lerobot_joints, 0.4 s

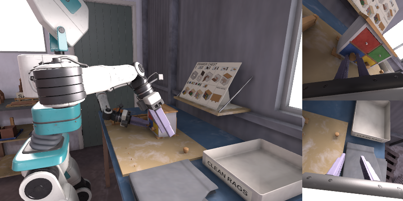R joints 104 80 -100 129 -112 80 49, 451 -363 182, 45 -14 -88, 0 -99 15, 55. L joints 58 39 -109 113 -36 -63 -18, 521 64 53, 90 -34 -26, 0 -62 78, 25. Torso joints 365. Base. Camera 168 -932 448, 35 91 -22, 93 -36 0
{"right_j1.pos": 103.5, "right_j2.pos": 79.6, "right_j3.pos": -99.9, "right_j4.pos": 129.2, "right_j5.pos": -112.0, "right_j6.pos": 80.0, "right_j7.pos": 49.4, "right_grip.pos": 43, "left_j1.pos": 57.5, "left_j2.pos": 39.3, "left_j3.pos": -108.9, "left_j4.pos": 113.2, "left_j5.pos": -35.6, "left_j6.pos": -63.0, "left_j7.pos": -17.8, "left_grip.pos": 19, "t1.pos": 364.9, "forward.pos": 0.0, "left.pos": 0.0, "turn_left.pos": 0.0}

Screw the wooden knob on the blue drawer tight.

{"right_j1.pos": 103.5, "right_j2.pos": 79.6, "right_j3.pos": -100.0, "right_j4.pos": 129.1, "right_j5.pos": -112.0, "right_j6.pos": 80.0, "right_j7.pos": 49.3, "right_grip.pos": 43, "left_j1.pos": 61.6, "left_j2.pos": 36.7, "left_j3.pos": -111.7, "left_j4.pos": 114.4, "left_j5.pos": -28.3, "left_j6.pos": -67.6, "left_j7.pos": -27.8, "left_grip.pos": 15, "t1.pos": 364.7, "forward.pos": 0.0, "left.pos": 0.0, "turn_left.pos": 0.0}
